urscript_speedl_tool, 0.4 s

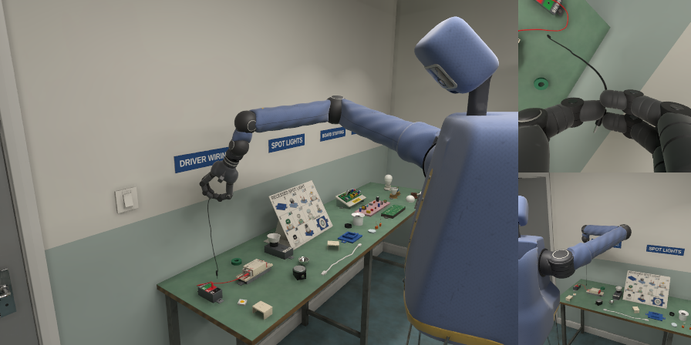R -206 411 1383, -48 83 29, -85 -52 8, 0, tips 0 -11 159, 15 4 159, -15 8 160. Base. Camera 1584, 0 22 98, 100 2 0

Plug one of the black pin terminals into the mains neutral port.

speedl(in_tool([0.130, -0.112, 0.119, -0.44, -0.05, 1.01]), a=5)
rq_move(255)
set_thumb([0.000, 0.000, 0.000])
set_index([0.000, 0.000, 0.000])
set_middle([0.000, 0.000, 0.000])
set_base([0.000, 0.000, 0.000])
